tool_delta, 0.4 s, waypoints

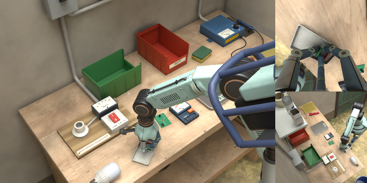R -3 1123 816, 1 100 0, 33 0 94, 18, tips 0 -17 146, 14 9 147, -15 9 146. Camera 2022, -3 71 71, 100 4 0

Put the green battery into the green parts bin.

R500500500500500500490t500505499i494496497m506496497
